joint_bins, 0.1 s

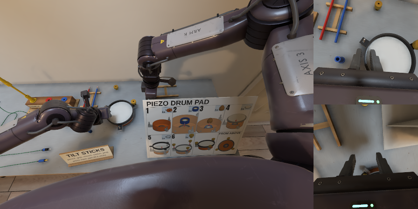R joints 109 13 -121 94 -62 17 91, 477 -38 911, 0 0 -100, -98 19 0, 48. L joints 47 67 -69 129 -50 -54 -54, 462 210 888, 62 0 -78, 2 -100 1, 20. Torso joints 729. Base. Camera 124 -8 1426, 53 -8 -85, -14 -99 0

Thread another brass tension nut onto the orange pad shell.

130 131 125 132 130 128 114 112 129 127 129 129 124 128 132 45 128 128 128 128
